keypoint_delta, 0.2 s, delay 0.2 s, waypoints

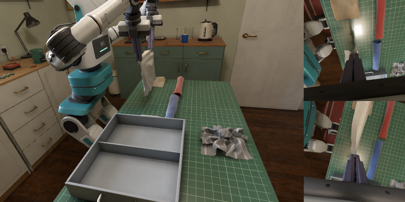R -71 216 788, 4 96 28, 99 -1 -12, 2. L -17 215 1019, -6 96 -27, 97 -1 -23, 2. Base. Camera 508, -3 50 87, 100 5 0

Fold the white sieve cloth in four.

R466512495491501501501501502 L464513497504500498495499499 B499500500
